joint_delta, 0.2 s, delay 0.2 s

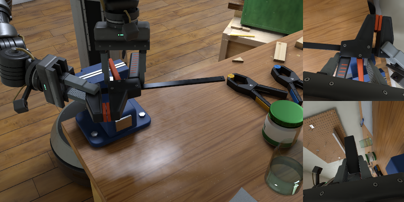R joints 79 -22 -112 22 21 30 -163, 679 304 162, 20 98 -4, -8 -3 -100, 26. L joints -53 147 50 87 -68 21 -25, 617 356 171, 19 5 -98, 26 -97 1, 66. Torso joints 694. Camera 1181 551 620, -73 -17 -66, -23 97 0

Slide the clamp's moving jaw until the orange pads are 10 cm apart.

R502503497508501495501474 L508484496512501494497490
